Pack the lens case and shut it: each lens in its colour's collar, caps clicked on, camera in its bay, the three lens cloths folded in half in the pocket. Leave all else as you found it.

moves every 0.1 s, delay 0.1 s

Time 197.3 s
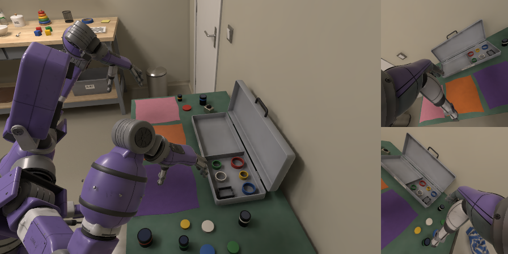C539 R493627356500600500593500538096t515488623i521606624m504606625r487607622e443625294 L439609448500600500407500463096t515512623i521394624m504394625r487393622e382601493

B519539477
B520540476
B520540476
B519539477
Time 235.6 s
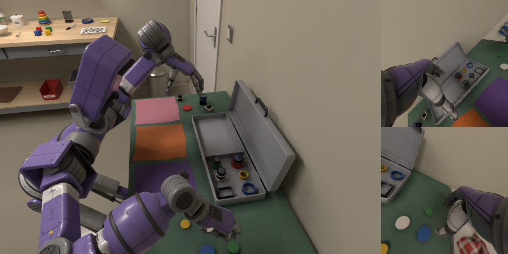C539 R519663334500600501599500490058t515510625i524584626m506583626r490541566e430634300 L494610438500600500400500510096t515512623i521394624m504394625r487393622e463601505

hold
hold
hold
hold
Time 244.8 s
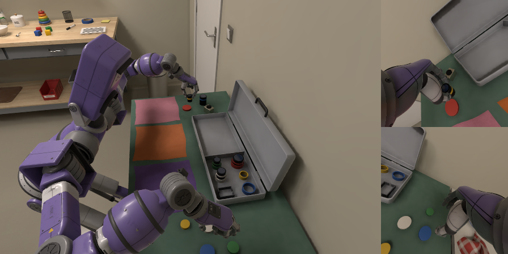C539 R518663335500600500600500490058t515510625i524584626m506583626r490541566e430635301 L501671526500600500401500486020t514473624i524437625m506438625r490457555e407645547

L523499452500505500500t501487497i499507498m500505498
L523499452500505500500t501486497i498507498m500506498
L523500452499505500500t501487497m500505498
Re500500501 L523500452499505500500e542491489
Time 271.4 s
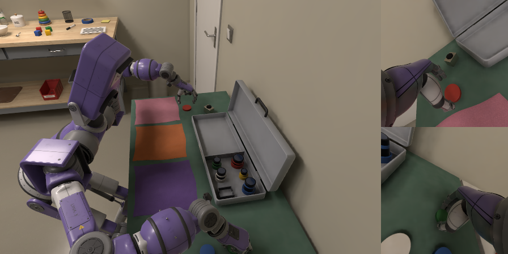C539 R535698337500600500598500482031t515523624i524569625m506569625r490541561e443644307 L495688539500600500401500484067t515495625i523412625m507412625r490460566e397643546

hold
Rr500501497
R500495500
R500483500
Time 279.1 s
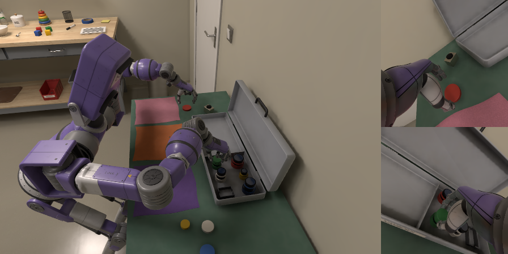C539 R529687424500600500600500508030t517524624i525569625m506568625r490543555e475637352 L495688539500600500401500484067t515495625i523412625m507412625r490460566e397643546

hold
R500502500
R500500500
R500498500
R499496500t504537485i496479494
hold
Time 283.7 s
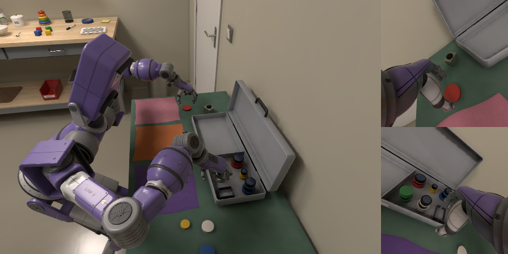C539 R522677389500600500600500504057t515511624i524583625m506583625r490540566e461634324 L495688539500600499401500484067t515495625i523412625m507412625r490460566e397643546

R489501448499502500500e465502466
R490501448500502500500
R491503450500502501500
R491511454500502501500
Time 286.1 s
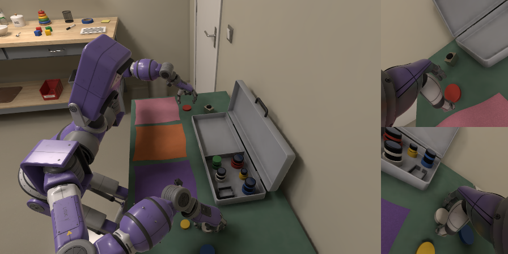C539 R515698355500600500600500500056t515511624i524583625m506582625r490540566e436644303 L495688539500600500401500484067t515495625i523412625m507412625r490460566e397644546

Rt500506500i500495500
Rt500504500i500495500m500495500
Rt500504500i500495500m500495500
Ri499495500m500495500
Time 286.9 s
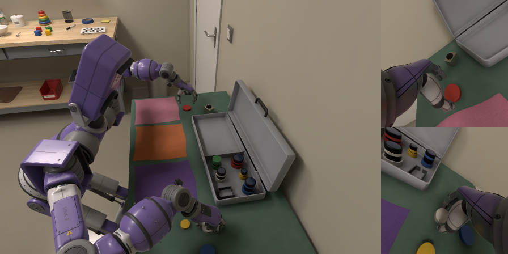C539 R515698355500600500600500500040t515519624i524574626m506574625r490540566e436644303 L495688539500600500401500484067t515495625i523412625m507412625r490460566e397644546

Ri500493500
Ri500492499
Rt501507499i499494498m500497499
Rt502521496i499489497m500491497r500500498
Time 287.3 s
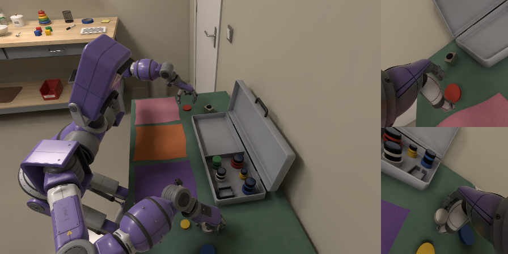C539 R515697355500600500600500500041t515517624i524572626m506575625r490540566e436644303 L495688539500600500401500484067t515495625i523412625m507412625r490460566e397644546

Rt503533491i498484496m499485496r500500497
Rt503534490i498481495m499485496
Rt503533489i497480494m499485495r500500497
Ri497479494m500485495r500500497
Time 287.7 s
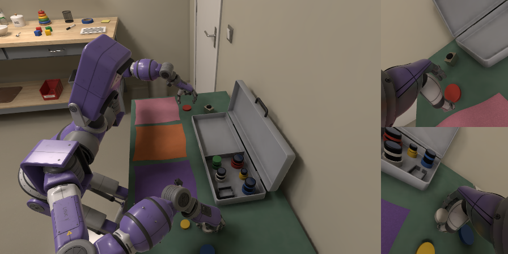C539 R515698355500600500600500500036t515521624i524572626m506572625r490540563e436644303 L495688539500600500401500484067t515495625i523412625m507412625r490460566e397644546

Rt504533489
Rr500500497
hold
R500495500r500501497
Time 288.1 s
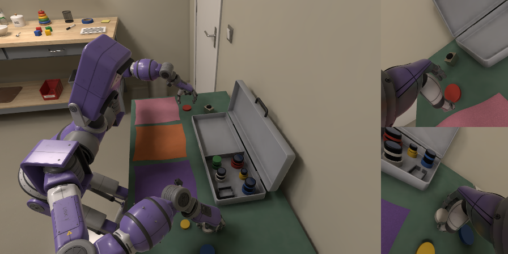C539 R515698355500600500600500500036t514521624i524571626m506572625r490540560e436644303 L495688539500600500401500484067t515495625i523412625m507412625r490460566e397644546

R499484500
R500469500
R500457500r499501499
R503455507
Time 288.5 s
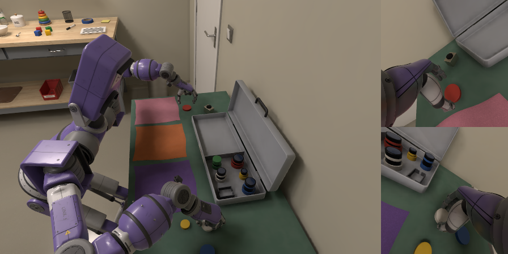C539 R515692355500600500600500500036t514521624i524571626m506572625r490541557e436642303 L495688539500600500401500484067t515495625i523412625m507412625r490460566e397644546

R506463519
R510477531500499500500
R513488541500498500500e531488522
R514497546500497500500
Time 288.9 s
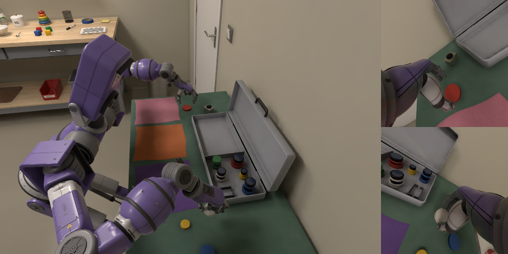C539 R517677362500600500600500500036t514521624i524571626m506572625r489542556e441637306 L495688539500600500401500484067t515495625i523412625m507412625r490460566e397644546

R514500547
R514501548500498500500
R515499548500498500500
R515499548500498500500
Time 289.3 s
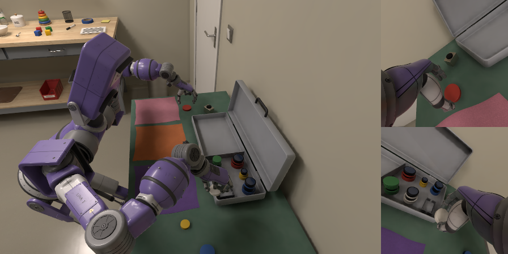C539 R523676381500600500600500504036t514521624i524571626m506572625r489542556e455634318 L495688539500600500401499484067t515495625i523412625m507412625r490460566e397643546

R515499548500497499500e528494539
R514501545
R512504540500498499500
R508509529
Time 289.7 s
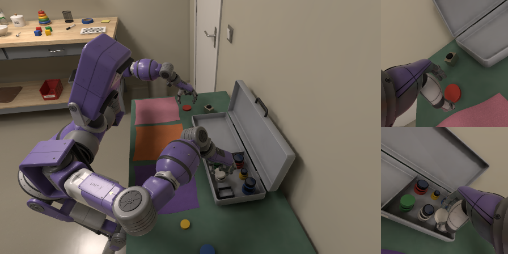C539 R529676400500600500600500507036t514521624i524571626m506572625r489542556e467632333 L495688539500600500401500484067t515495625i523412625m507412625r490460566e397643546

R504517514
R501517504
R500509500
hold
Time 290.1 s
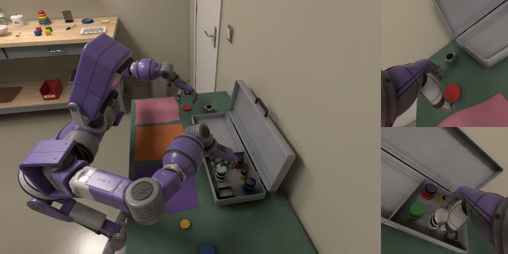C539 R531681408500600500600500508036t514521624i524571626m506572625r489542556e470635340 L495688539500600500401500484067t515495625i523412625m507412625r490460566e397643546

hold
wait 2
R501500499t505537486i497478493m500483493r500501500
R501501499t505538486i497477493m500482493
R501503499
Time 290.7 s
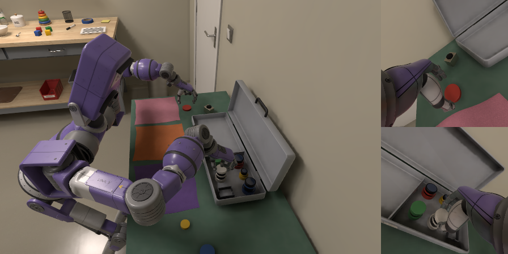C539 R532682408500600500600500508035t514521624i525571626m506572625r489543556e470635339 L495688539500600500401500484067t515495625i523412625m507412625r490460566e397643546

R501503499i496477493
R501503500
R500503500
R500504500
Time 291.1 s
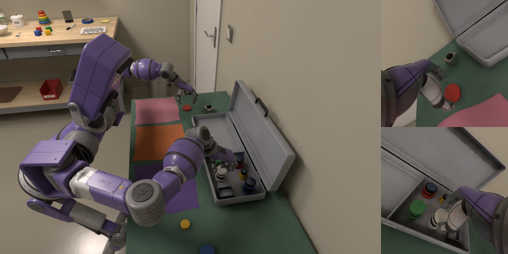C539 R532683408500600500600500508035t514521624i524571626m506572625r489543556e470636339 L495688539500600500401500484067t515495625i523412625m507412625r490460566e397643546

R500504500
R500503500
R500503500
R500504500
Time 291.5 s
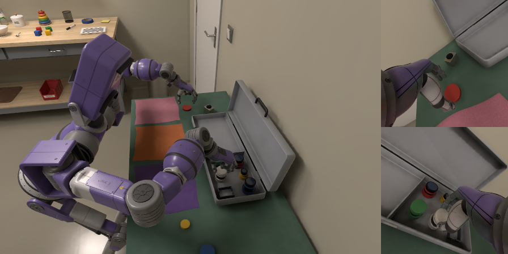C539 R532684408500600500600500508035t514521624i524571626m506572625r489543556e470637339 L495688539500600500401500484067t515495625i523412625m507412625r490460566e397643546

R500505500
R500506500
R500507500
R500508500
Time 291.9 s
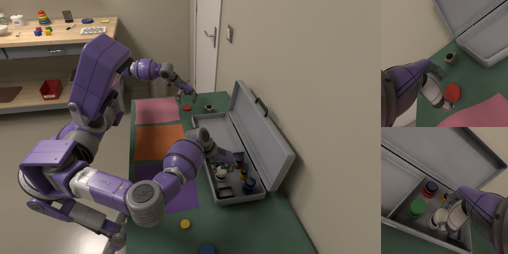C539 R532685408501600500600499508035t514521624i524570626m506571624r489543556e470637339 L495688539500600500401500484067t515495625i523412625m507412625r490460566e397643546

R499509499
R499510499t506539485i497479493
R500510499
R500511500
hold
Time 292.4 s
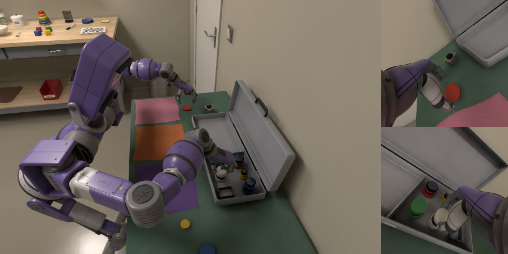C539 R532685408501600500600499508035t515520624i524570625m506571624r489543556e470637339 L494688539500600500401500484067t515495625i523412625m507412625r490460566e397643546

Rm500484495
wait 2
R499508499
R499505499
R500503499
R500500500
R500498500
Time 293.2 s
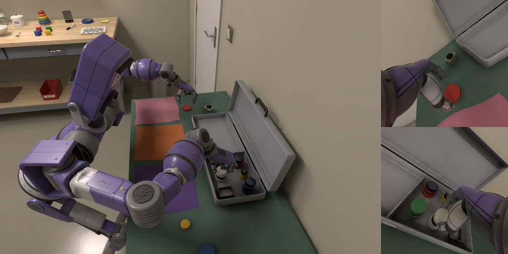C539 R532685408501600500600499508035t515520624i524570625m506571624r489543556e470637339 L495688539500600500401500484067t515495625i523412625m507412625r490460566e397643546

R499496500
R499496500
R500497500
hold
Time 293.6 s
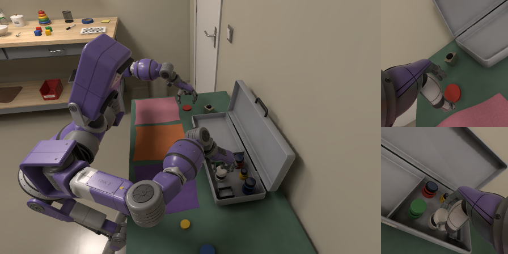C539 R532684408500600500600500508035t515521624i524570625m506571624r489543556e470637339 L495688539500600500401500484067t515495625i523412625m507412625r490460566e397643546

hold
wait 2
R500501500
R500502500
R499503500
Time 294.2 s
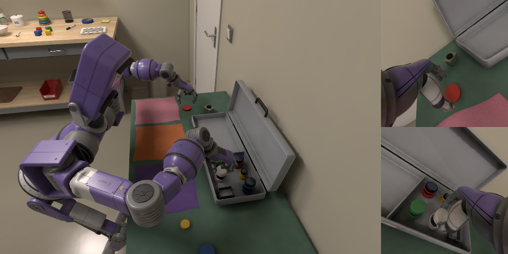C539 R532684408500600500600500508035t515521624i524570625m506571624r489543556e470637339 L495688539500600500401500484067t515495625i523412625m507412625r490460566e397643546

hold
hold
hold
Rt502521495i498489498m500492498
R500500500t500499500i500499500m500499500
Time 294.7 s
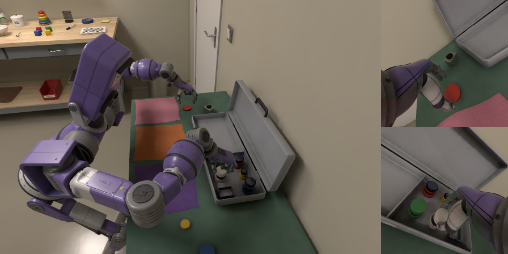C539 R532685408500600500600500508035t515521624i524570625m506571624r489543556e470637339 L495688539500600500401500484067t515495625i523412625m507412625r490460566e397643546

Ri500501500m500501500
Rt500499500i500501500m500501500
R500501500t500500499i500502500m500502500
Rt500499500i500502500m500503500
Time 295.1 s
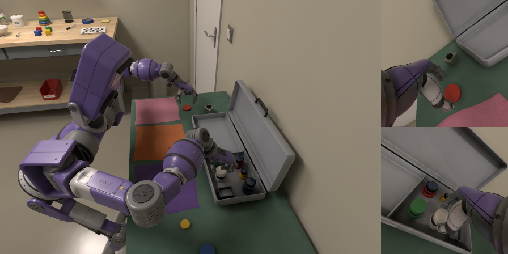C539 R532685408500600500600500508040t515517624i525572626m506573624r489543556e470637339 L495688539500600500401500484067t515495625i523412625m507412625r490460566e397643546

Rt500493499i499508499m500509500r500498504
Rt500493500r500499505
Rt500496500m500504501r500499505
Rt500501501m500499501r501499505
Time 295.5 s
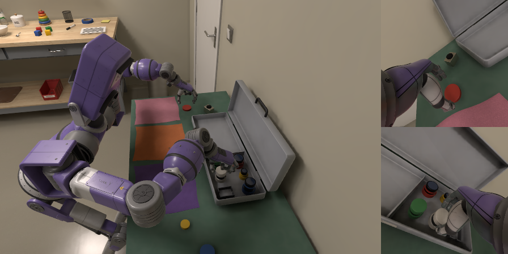C539 R532685408500600500600500508053t515512624i524579625m506581624r489542559e470637339 L495688539500600500401500484067t515495625i523412625m507412625r490460566e397643546

Rr501499504
Rm500499500r500499503
Rt500501500
Rr500500501
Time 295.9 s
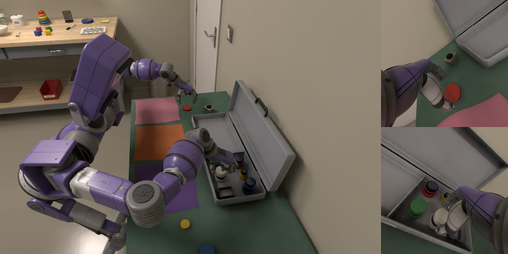C539 R532685408500600500600500508052t515513625i524581625m506580625r490540565e470637339 L495688539500600500401500484067t515495625i523412625m507412625r490460566e397643546

hold
R500493500t500501500i500499501m500499500
R500481500t500507499i500496500m500496499r500500499
R494474492500499500500t500502500i500498500m500498500r500500501
R483479477500497500500t500506500i500497500m500497500r500499500
R474488463500496500500t500499500i500500501m500501500r500500501
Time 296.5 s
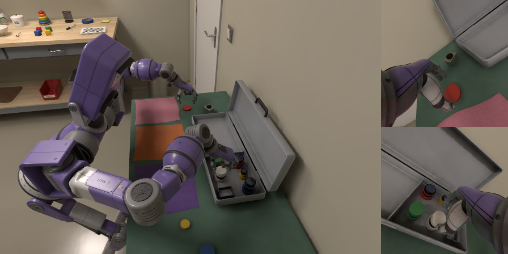C539 R531679407500600500600500508045t515517624i524578625m506577625r490540565e470634338 L495688539500600499401500484067t515495625i523412625m507412625r490460566e397643546

R469496457500496501500t500498500m500501500
R468501457500496501500t500497500
R467502456500496501500i500500499e461503456
R468502457500495501500e459503461
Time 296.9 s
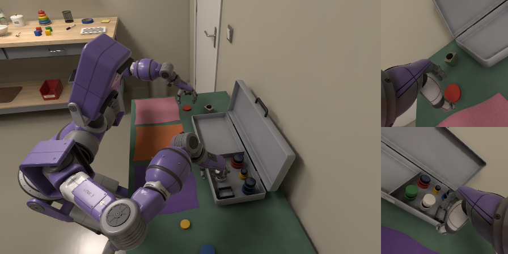C539 R519676391500600500599500514047t515516624i524578626m506578625r490540566e458634321 L495688539500600499401500484067t515495625i523412625m507412625r490460566e397643546

R468502456500495501500e454504462
R468502455500496501500
R467503455500496500500
R470507459500496500500
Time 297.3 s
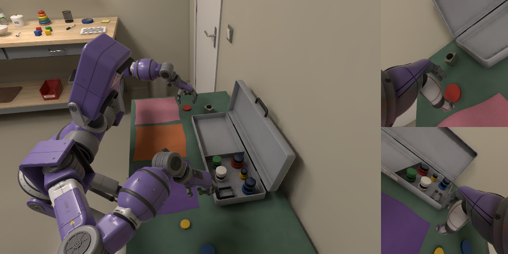C539 R506677373500600500598500520047t515516624i524578625m506578625r490540566e439636305 L495688539500600499401500484067t515495625i523412625m507412625r490460566e397643546

R473516464500496501500
R481527474
R491536487
R498538496
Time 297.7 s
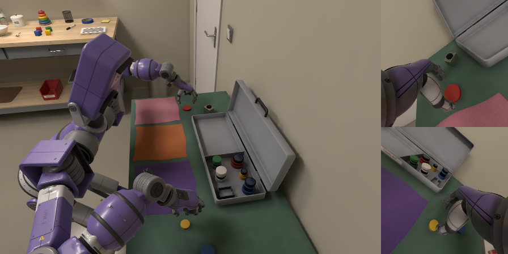C539 R495685358500600500597500525047t515516624i524578625m506578625r490540566e419642297 L495688539500600499401500484067t515495625i523412625m507412625r490460566e397643546

R500533500
R500522501
hold
R500502500
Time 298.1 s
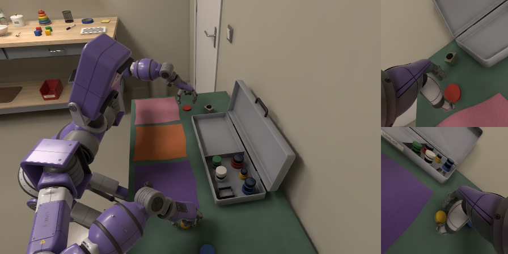C539 R495696357499600500597500525047t515516624i524578625m506578625r490540566e419645296 L495688539500600500401500484067t515495625i523412625m507412625r490460566e397643546

hold
R500500500
R500501500
R501502500
R501504500
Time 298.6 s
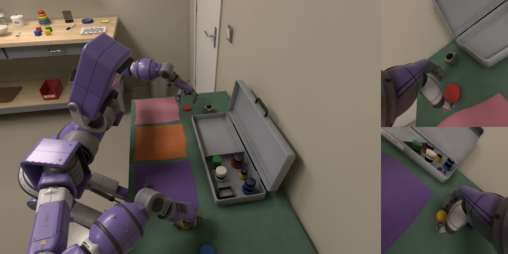C539 R495696357500600500597500525047t515516624i524578625m506578625r490540566e419645296 L495688539500600500401500484067t515495625i523412625m507412625r490460566e397643546

R501505500
hold
hold
R500500500
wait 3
Rm500500501
hold
Rt500505500i500495500m500495500
Rm500495500
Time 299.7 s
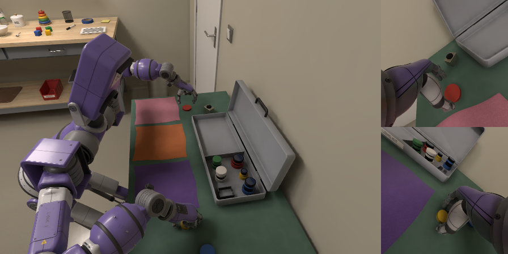C539 R495698357500600500597500525047t515516624i524578625m506578625r490540566e419645297 L495688539500600500401500484067t515495625i523412625m507412625r490460566e397643546

Rt500505500m500494500
Rt500504500i500496500m500495500
Rt500504500i500496501m500495500
Rt500504500m500494500
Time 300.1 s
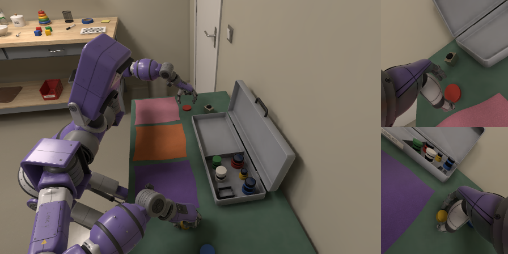C539 R495698357500600500597500525036t515521624i524572625m506572626r490540566e419645297 L495688539500600500401500484067t515495625i523412625m507412625r490460566e397643546

Rt500504500i500495500m500494500
Rt500499500i500493500m500499500
Rt500499500i500496500
Rt501514497i499495498m500493497r500500498
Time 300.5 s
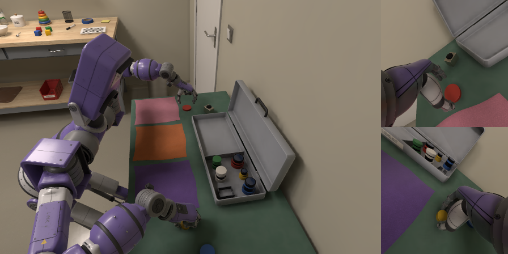C539 R495697357500600500597500525030t515523625i524567626m506568626r490540566e419645297 L495688539500600500401500484067t515495625i523412625m507412625r490460566e397643546

Rt503528492i498489496m500487495r500500497
Rt503531489i498487495m499486494r500500497
Rt503529490i498487496r500500497
Rt502529490i498486496m499485495r500500497
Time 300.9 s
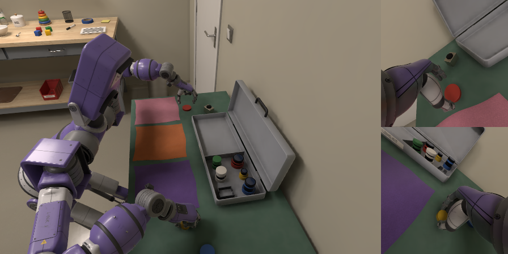C539 R495698357500600500597500525026t515526624i524566625m506567625r490540564e419645297 L495688539500600500401500484067t515495625i523412625m507412625r490460566e397643546

Ri498485496r500500497
Rt502530489i498485495m500485494r500500497
hold
R500494499t503532488i498484495m500484493r500501497
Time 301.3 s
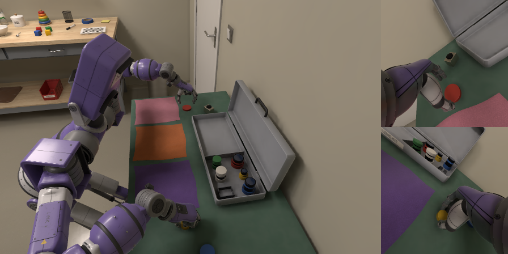C539 R495698357500600500597500525025t515526624i524566625m505567625r490541559e419645297 L495688539500600500401500484067t515495625i523412625m507412625r490460566e397643546

R500481499500499500500
R500466500t503533487
R500456501r500501499
R507457507
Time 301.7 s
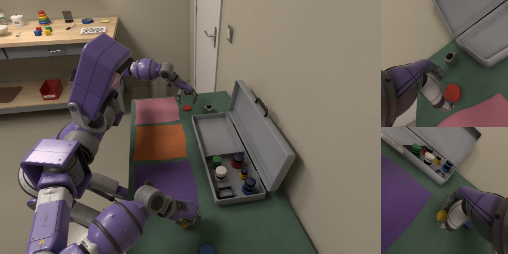C539 R495690357500600500597500526025t515526624i524566625m505566625r490541557e419643296 L495688539500600500401500484067t515495625i523412625m507412625r490460566e397643546

R520468517500501500500
R531482527
R538492533499501500500e550491522
R539498535499502500500e549491526
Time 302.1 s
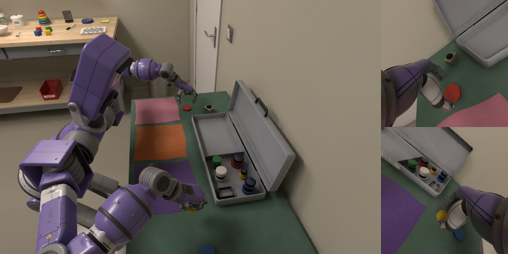C539 R502677363500600500597500525025t515526624i524566625m505567625r490542556e430640300 L495688539500600500401500484067t515495625i523412625m507412625r490460566e397643546

R540499535500502499500
R540500535500502499500
R540500535
R541500536500502499500
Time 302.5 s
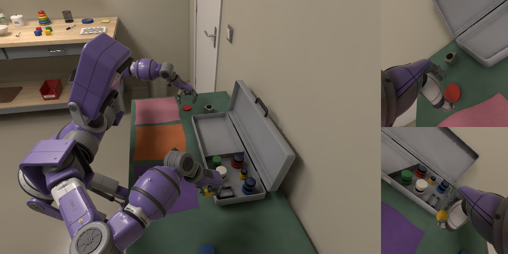C539 R520676379499600500597501522025t515526624i524566625m505567625r490542556e453637316 L495688539500600500401500484067t515495625i523412625m507412625r490460566e397643546

R540500535
R540500535500502499500
R541500535500502499500
R541500535
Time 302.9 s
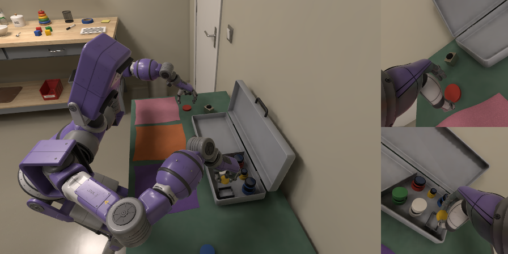C539 R534676392499600499598501520025t515526624i524566625m505567625r490542556e464636328 L495688539500600500401500484067t515495625i523412625m507412625r490460566e397643546

R541500535500502499500i497483494r500501499
R537504531
R529513525
R520520516
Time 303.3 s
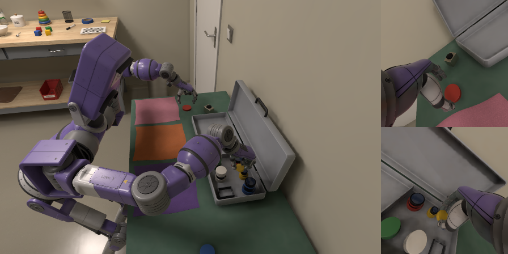C539 R550676406499600499598501518025t515526624i524566625m505566625r490543556e474636348 L495688539500600500401500484067t515495625i523412625m507412625r490460566e397643546

R510524507
R503519500
hold
R500502499501501499500
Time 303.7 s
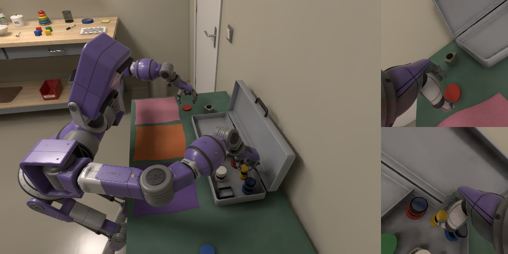C539 R556684410499600499598501518025t515526624i524566625m505566625r490543555e476640355 L495688539500600500401500484067t515495625i523412625m507412625r490460566e397643546

hold
hold
hold
R500501500t503536485i497481493m501482492
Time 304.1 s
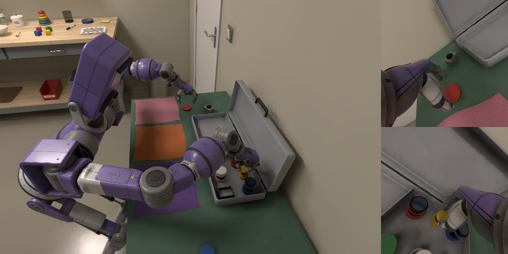C539 R556685410500600500599500517025t515526624i524566625m505566625r490543555e476641355 L495688539500600500401500484067t515495625i523412625m507412625r490460566e397643546

R501502500t503537484m501481492
R501503500
R501503500
R500503500
